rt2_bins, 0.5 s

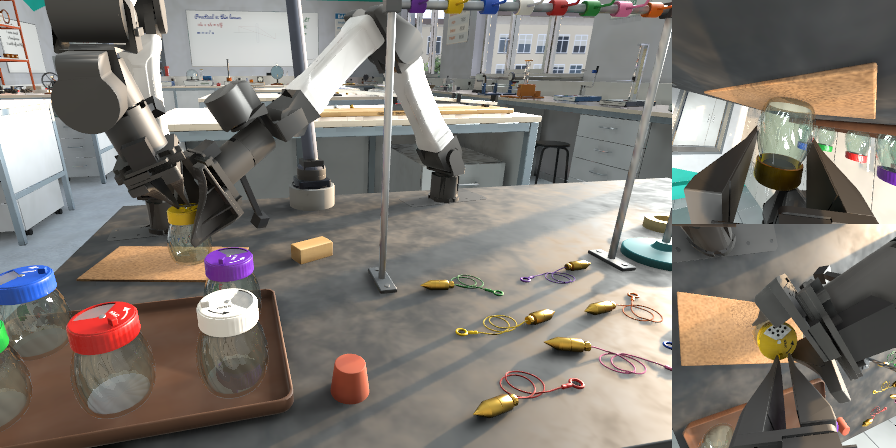R 250 -262 108, -11 33 -94, 2 94 33, 12. L 230 -258 47, 37 -79 -50, 90 43 -1, 63. Camera 858 -229 275, -89 30 -34, 32 95 0

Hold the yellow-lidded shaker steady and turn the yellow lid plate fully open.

0 129 127 139 128 127 131 215 128 128 128 128 128 127 1
